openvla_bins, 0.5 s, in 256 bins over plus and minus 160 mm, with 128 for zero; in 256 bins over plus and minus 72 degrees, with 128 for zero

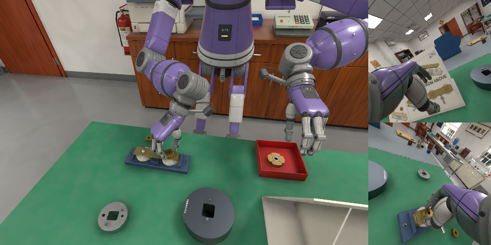R -48 93 625, 5 76 64, -86 36 -36, 19, tips 14 28 124, 24 63 125, 6 63 125, -10 42 56. L 276 50 480, -3 96 27, 0 -27 96, 66, tips 15 -6 124, 24 -87 126, 6 -87 125, -10 -40 66. Base. Camera 534, -5 -76 -65

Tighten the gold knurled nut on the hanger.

128 127 128 129 148 145 12 128 129 127 128 128 128 128 129 129 128 129 127 128 128 128 128 128 128 176 128 128 128 128 128 128 128 128 128 128 128 128 128 128 128
